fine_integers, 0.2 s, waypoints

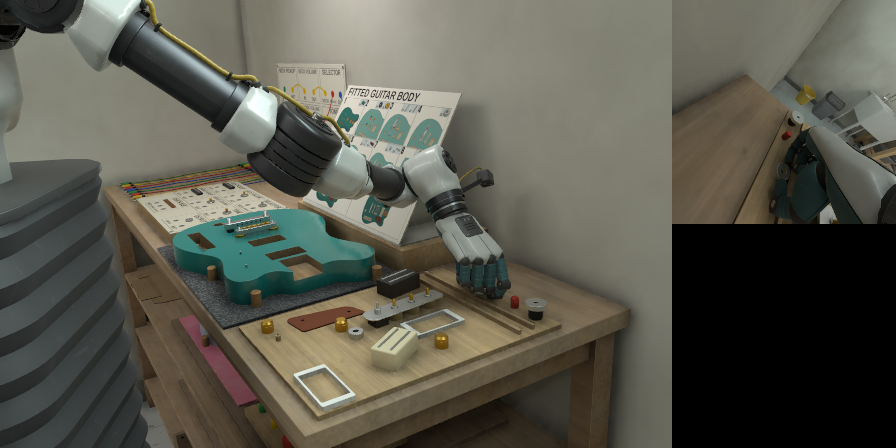R 185 -706 850, 0 0 -100, -86 -51 0, 15, tips 17 26 106, 17 68 108, 6 43 74, -10 40 66, -21 39 60. Base. Camera -728 -536 1272, 95 6 -30, 4 -100 -7
18460,-70570,84988,-27276,15517,-3,1461,1692,2600,10599,1711,6792,10765,610,4330,7428,-967,4034,6602,-2143,3913,5968,0,0,0

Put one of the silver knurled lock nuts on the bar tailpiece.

18463,-70592,84353,-27449,15334,-64,1430,1699,2596,10568,1674,6814,10739,607,4379,7436,-978,4086,6558,-2105,3840,5968,22,-9,11
